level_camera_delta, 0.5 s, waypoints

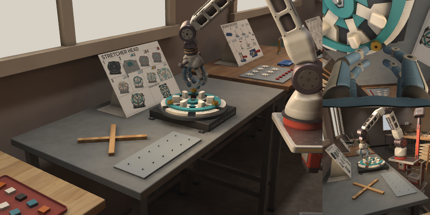R 151 469 1621, 16 97 17, -73 0 69, 32, tips 19 -24 147, 18 24 146, -18 24 146, -18 -24 146. Base. Camera 584, -1 34 94, 100 2 0

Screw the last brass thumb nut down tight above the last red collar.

R485500504501380501499t500500500i500500500m500500500r500500500 B500500500
